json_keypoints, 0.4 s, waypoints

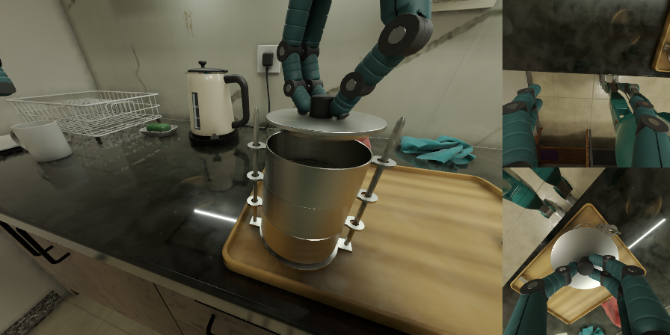R 378 13 1045, 1 0 -100, 66 76 0, 12, tips 0 -18 144, 12 12 146, -12 9 146. L 275 343 1065, 0 0 -100, 0 -100 0, 126, tips 0 75 145, 12 -74 147, -12 -74 147. Base. Head 18 30. Camera 194 27 1069, 82 26 -50, 30 -95 0
{"right": {"points": [377.2, 13.7, 1165.4, 367.5, 1.0, 1045.4, 388.5, 25.2, 1045.5], "thumb": [0.0, -18.5, 144.5], "index": [11.5, 12.0, 146.0], "middle": [-11.5, 9.1, 146.1]}, "left": {"points": [274.9, 343.0, 1185.0, 275.1, 270.0, 1065.0, 274.9, 416.1, 1065.1], "thumb": [0.0, 75.2, 145.4], "index": [11.5, -74.1, 146.5], "middle": [-11.5, -74.1, 146.5]}, "base": [0.0, 0.0, 0.000], "head": [0.308, 0.528]}

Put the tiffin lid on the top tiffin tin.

{"right": {"points": [377.3, 12.8, 1159.0, 371.6, 4.8, 1039.0, 384.7, 19.9, 1039.1], "thumb": [0.0, 2.2, 134.8], "index": [11.5, -5.8, 137.2], "middle": [-11.5, -6.8, 139.0]}, "left": {"points": [274.7, 343.2, 1185.0, 274.9, 270.1, 1065.0, 274.7, 416.2, 1065.0]}, "base": [-0.1, -0.2, 0.000]}
